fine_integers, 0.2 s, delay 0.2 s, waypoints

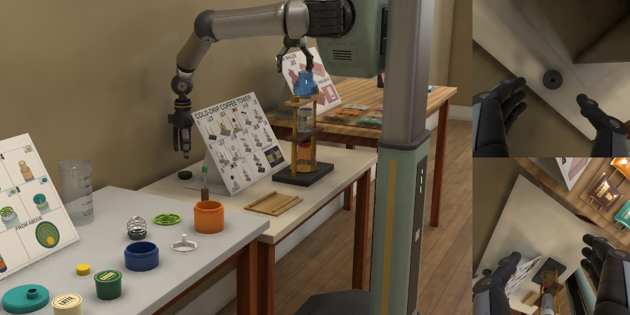R 450 -397 331, -1 0 -100, -79 -62 0, 100, tips 0 -59 145, 23 58 147, 0 58 147, -23 57 147. L 625 136 102, -1 1 -100, -67 74 1, 82, tips 0 51 145, 23 -49 146, 0 -49 147, -23 -49 147. Base. Camera -637 1949 732, 48 -83 -29, -87 -50 -1
44977,-39734,33071,28250,-13718,-112,9974,0,-5942,14516,2303,5811,14695,0,5803,14716,-2303,5726,14705,62529,13596,10241,11243,-29297,-194,8228,0,5101,14486,2303,-4854,14633,0,-4896,14658,-2303,-4857,14651,0,0,0

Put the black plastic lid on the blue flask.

45010,-39722,33011,28154,-13679,-222,10048,0,-5939,14519,2303,5752,14676,0,5838,14710,-2303,5762,14700,62493,13563,5947,11218,-29307,-196,8254,0,5083,14485,2303,-4888,14632,0,-4888,14665,-2303,-4889,14650,86,1,2
